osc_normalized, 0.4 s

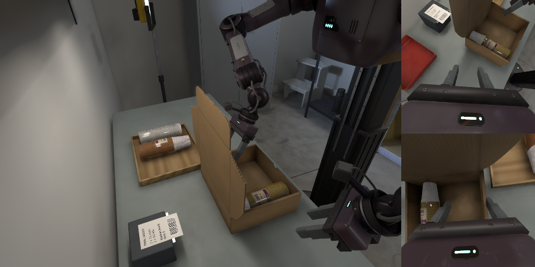R 493 -11 130, 51 9 -85, -1 -99 -11, 84. L 495 367 215, 29 -55 -79, -88 -47 0, 45. Base. Camera 775 568 647, -24 -79 -56, -94 33 -6

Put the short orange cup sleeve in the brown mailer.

[0.092, -0.578, 0.018, -0.088, -0.011, -0.009, -0.54, 0.000, 0.000, 0.000, 0.000, 0.000, 0.000, 0.18, 0.000, 0.000, 0.000]
